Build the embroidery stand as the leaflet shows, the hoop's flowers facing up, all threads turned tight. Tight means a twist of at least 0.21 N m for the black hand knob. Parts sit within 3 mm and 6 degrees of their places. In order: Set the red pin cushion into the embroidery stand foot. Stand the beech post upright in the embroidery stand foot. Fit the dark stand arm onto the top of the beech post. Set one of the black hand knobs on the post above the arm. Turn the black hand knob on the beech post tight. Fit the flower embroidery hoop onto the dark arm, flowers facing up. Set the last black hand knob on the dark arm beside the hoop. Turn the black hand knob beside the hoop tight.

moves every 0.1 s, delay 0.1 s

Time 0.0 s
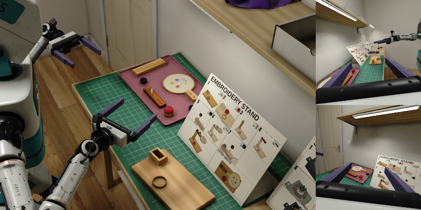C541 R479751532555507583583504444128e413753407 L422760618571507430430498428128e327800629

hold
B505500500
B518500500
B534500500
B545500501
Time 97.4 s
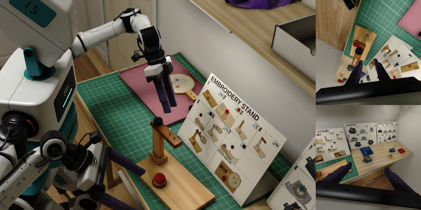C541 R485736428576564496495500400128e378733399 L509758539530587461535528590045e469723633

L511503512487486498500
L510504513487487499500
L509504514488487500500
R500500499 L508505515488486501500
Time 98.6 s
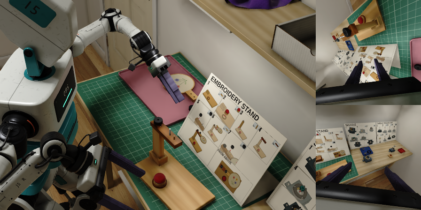C541 R485736428576564496495500400128e378733399 L517768561556565448476572565045e444738661

L499515522491486508500
L498516523492486509500
L497516524493485510500
L497517524494485510500
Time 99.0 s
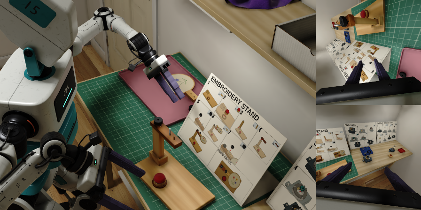C541 R485736428576564496495500400128e378733399 L516774572558566452453575547045e436739666

L497518524495486511500
L497517525496486511500
L498517526497485511500
L499517526498485512500
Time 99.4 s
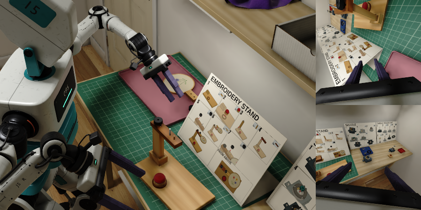C541 R485736428576564496495500400128e378733399 L515782583557572460433568529045e430739668

L500517526499486512500
L500517526500486512500
L501517526501486512500
L503516526502486512500
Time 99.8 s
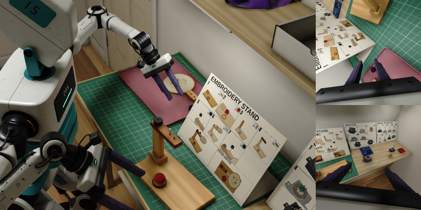C541 R485736428576564496495500400128e378733399 L515790594550582471417555512045e430739669

L505515526503485512500e511497497
L506513525503485511500e513498494
L508511525504486511500
L510512525504486512500
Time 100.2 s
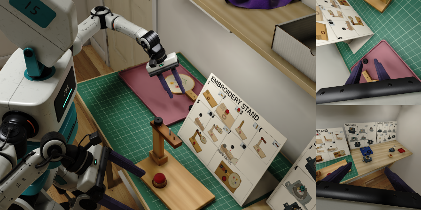C541 R485736427576564496495500400128e378733399 L517796606539591485408538494045e435739666

L513510524505486512500
L514508523505486512500
L515506522506487511500
L516506521506487511500
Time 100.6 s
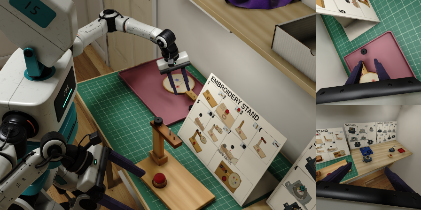C541 R485736428576564496495500400128e378733399 L523800616523597498405522476045e446740660

L516506520507487511500
L516507520508487512500
L515508520508488512500
L514509519508489511500
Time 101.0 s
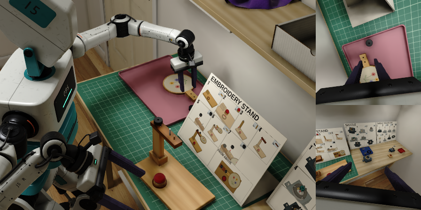C541 R485736427576564496495500400128e378733399 L530803625503599511409507460045e459740649

L510511515508490510500
L506513511507492508500
L502513506505495505500
L500513503503497502500
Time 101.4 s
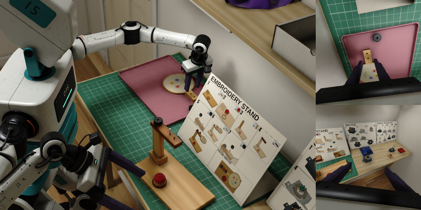C541 R485736427576564496495500400128e378733399 L533808630488597519414500449045e468741637

L500508501
L500503501
L500500501500500500500
hold
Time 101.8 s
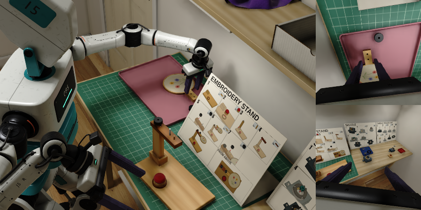C541 R485736428576564496495500400128e378733399 L532810630487597520415500448045e468742636

hold
L499508500
L499516501
L499516502
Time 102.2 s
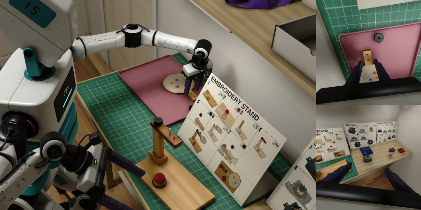C541 R485736427576564496495500400128e378733399 L532814630487597520415500448045e468743636

L499512501
L499508501
L500506501
hold
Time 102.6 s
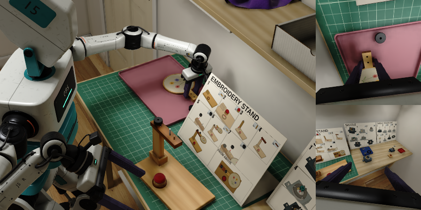C541 R485736427576564496495500400128e378733399 L532818631487597520415500448045e468745636

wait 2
L500500500500500500460
L500500500500500500460
L500500500500500500460
hold
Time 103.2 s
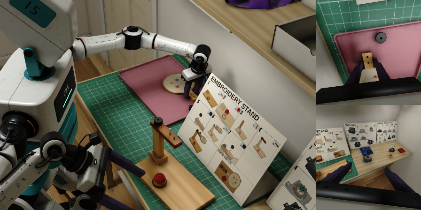C541 R485736428576564496495500400128e378733399 L532818631487597520415500448034e468745636

L500500500501500500490
L500500500500500500490
L500497500500500500490
L500492500
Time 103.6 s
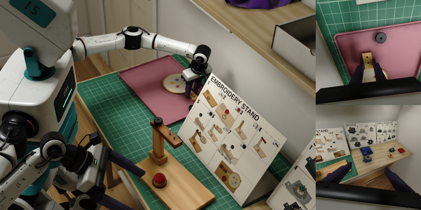C541 R485736427576564496495500400128e378733399 L532818631487597520415500448031e468745636

L500485500
L500478500
L500476500
L500479499
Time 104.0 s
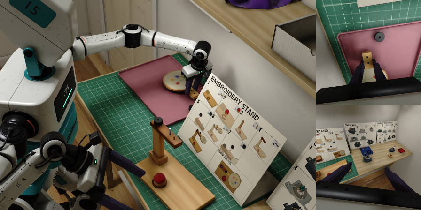C541 R485736428576564496495500400128e378733399 L532810631488597521415500448031e468742637

L500486499
L500494500
hold
L500500500
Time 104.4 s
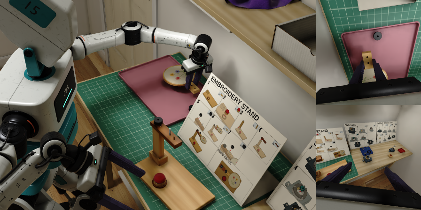C541 R485736428576564496495500400128e378733399 L532805631487597521415500448031e468740637

hold
L500497500500502498500
L501492500499504495500
L503488495497508492500
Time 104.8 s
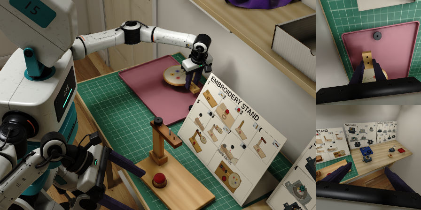C541 R485736428576564496495500400128e378733399 L532804631492597521413503450031e466739640

L503485488496512488500
L502482480496515485500
L502479472496518483500
L501477467496521482500
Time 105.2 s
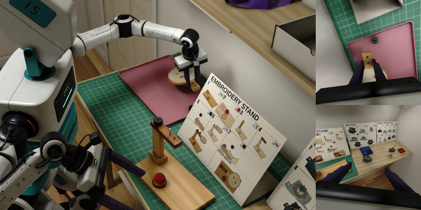C541 R485736428576564496495500400128e378733399 L534796622518597514407522471031e457738651

L498476465498522482500
L493476463499523483500
L488476463501524484500
L481475464503524485500
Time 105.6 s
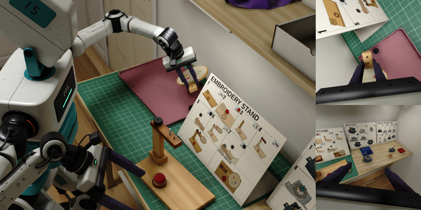C541 R485736427576564496495500400128e378733399 L531785606547588502412547503031e448737659

L475474465504525487500e483494512
L470474466506526489500e483491510
L466476466508526491500
L462477467509526493500
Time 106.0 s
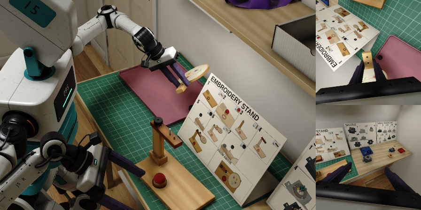C541 R485736428576564496495500400128e378733399 L518774591561579488430560540031e441735663

L460477469510526494500
L459478468511527496500
L460479466511527498500
L464480463511527498500
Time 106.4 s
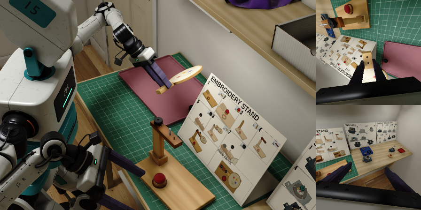C541 R485736428576564496495500400128e378733399 L500764576559577476458555572031e442731663

L469480459510528499500
L477482455510528499500
R500500500 L488484452510527499500e535482467
L501487451511527498500e535483463
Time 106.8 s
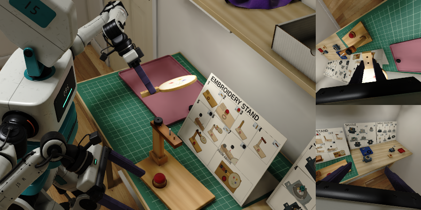C541 R485736428576564496495500400128e378733399 L490756557549580466494542591031e455724652

L512491453511527498500e532486459
L519496457512526497500e529491457
L524498461513525497500
L526500464514524498500
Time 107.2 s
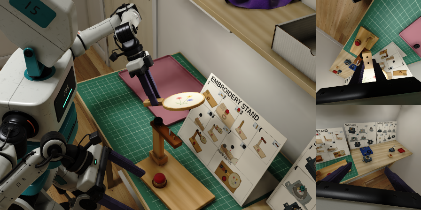C541 R485736428576564496495500400128e378733399 L498753538536586465532524592031e469719632

L526500465514525499500
L524501466514525499500
L522502467514524501500
L518504470512521502500
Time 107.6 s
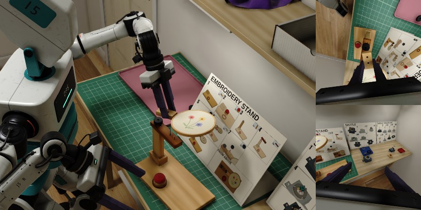C541 R485736428576564496495500400128e378733399 L508754522522594474565506576031e476716609

L511505474510518502500
L506505479507514501500
L501505482504508500500
L499505488502503500500
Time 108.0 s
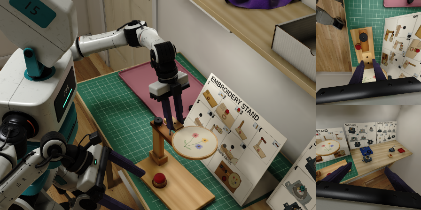C541 R485736428576564496495500400128e378733399 L511756512514597481580500560031e477715592

L500502495
hold
hold
hold
L499501500
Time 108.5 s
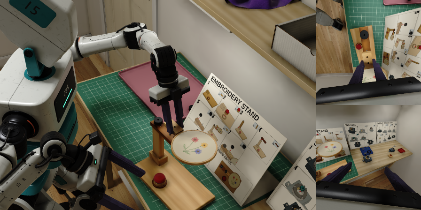C541 R485736428576564496495500400128e378733399 L511757511514597481580500560031e476715591

L499503500499501500500
L500504500
L500504500
L500505500500501500500
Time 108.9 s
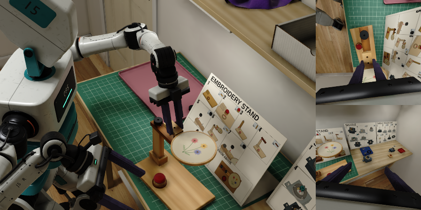C541 R485736428576564496495500400128e378733399 L511758511514597480581500559031e477716592

L500505500
L500505501
L500505501
L500505500
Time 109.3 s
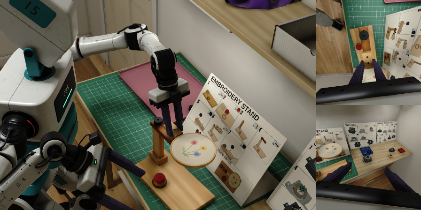C541 R485736428576564496495500400128e378733399 L511761511514597480581500558031e477717592

L500506500
L500506500
L500505500
L500505500
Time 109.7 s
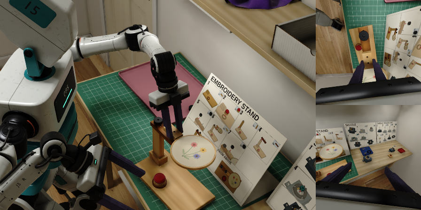C541 R485736428576564496495500400128e378733399 L511763511514597480581500558031e478718593

L500505500
L500505500
L500506500
L500506500
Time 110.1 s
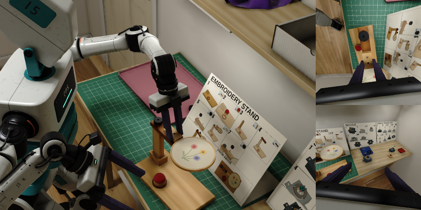C541 R485736428576564496495500400128e378733399 L511766511514597480581500558031e478720593

L500505500
L500504500
L500504500
hold
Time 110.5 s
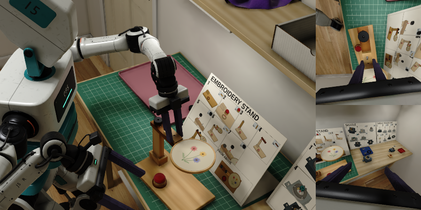C541 R485736428576564496495500400128e378733399 L511768511514597480581500558031e478720593

L500502500
hold
hold
L500500500
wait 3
L500500500500500500514
hold
hold
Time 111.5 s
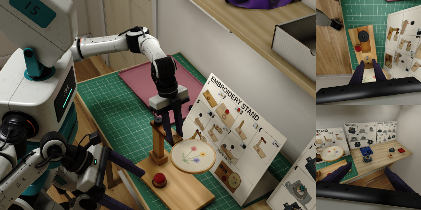C541 R485736428576564496495500400128e378733399 L511768511514597481581500558033e478720593

hold
L500496500
L499487501
L499478502496499499500
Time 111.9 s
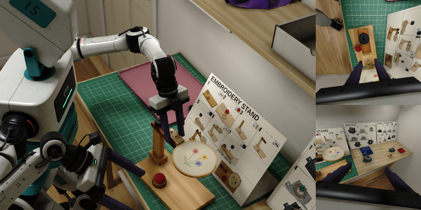C541 R485736428576564496495500400128e378733399 L511766511514597481581500558045e478719593

L500475503488497497500
L504478507481495496500
L508488516477493496500
L511496524475491497500
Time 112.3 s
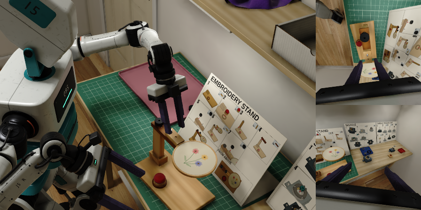C541 R485736428576564496495500400128e378733399 L512756514521590462578509562045e477723611

L511502530475489499500
L510506533476487502500
L507509536478485506500
L505511538481483509500
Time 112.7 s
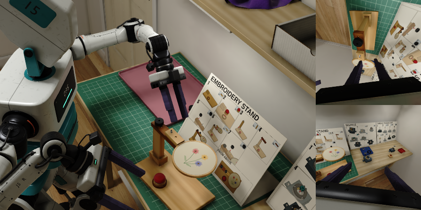C541 R485736428576564496495500400128e378733399 L516758527531571436565533568045e467738639

L502513539483482512500
L500515539485482515500
L499516538488482517500
L498516536490482518500
